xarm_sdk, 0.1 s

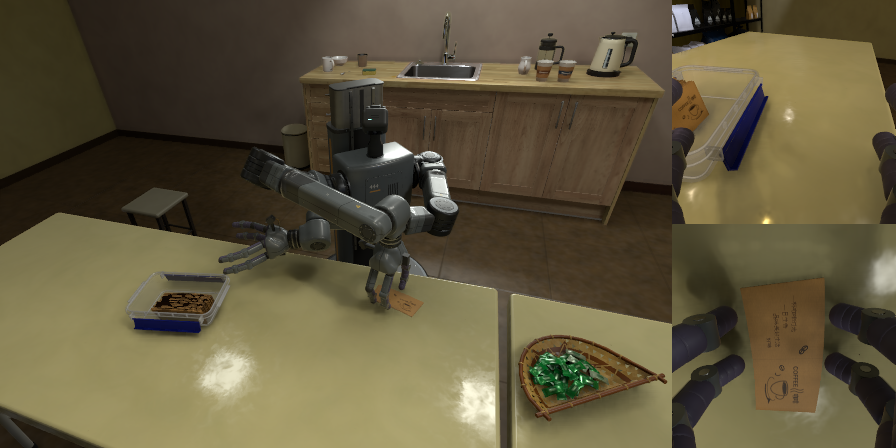R 574 -220 23, 0 0 -100, -56 83 0, 70, tips 22 -45 176, 22 44 175, -22 44 176, -22 -44 176. L 276 -600 106, -36 -93 -10, -93 36 0, 151, tips 23 88 176, 22 -88 176, -22 -87 176, -22 88 176. Camera 1279 -617 799, -78 28 -55, 37 93 -5
right.set_servo_cartesian([573.9, -220.4, 23.5, -180.0, -0.2, -145.8])
right.set_gripper_position(391)
right.move_thumb(22.0, -44.5, 175.9)
right.move_index(22.1, 44.3, 175.4)
right.move_middle(-22.1, 44.0, 175.7)
right.move_ring(-22.1, -44.0, 175.9)
left.set_servo_cartesian([276.2, -600.4, 105.9, 177.4, -84.5, -108.8])
left.set_gripper_position(850)
left.move_thumb(22.6, 87.6, 175.8)
left.move_index(22.1, -87.8, 175.8)
left.move_middle(-22.1, -87.2, 176.2)
left.move_ring(-22.1, 88.1, 176.1)

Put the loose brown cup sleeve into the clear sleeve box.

right.set_servo_cartesian([574.3, -220.6, 15.4, -180.0, -0.2, -145.8])
right.set_gripper_position(330)
right.move_thumb(22.0, -36.5, 175.9)
right.move_index(22.1, 36.3, 175.4)
right.move_middle(-22.1, 36.0, 175.7)
right.move_ring(-22.1, -36.0, 175.9)
left.set_servo_cartesian([276.2, -603.2, 102.0, 175.1, -84.8, -106.5])
left.move_thumb(22.5, 87.4, 175.9)
left.move_index(22.1, -87.4, 175.9)
left.move_middle(-22.1, -87.1, 176.3)
left.move_ring(-22.1, 88.0, 176.2)
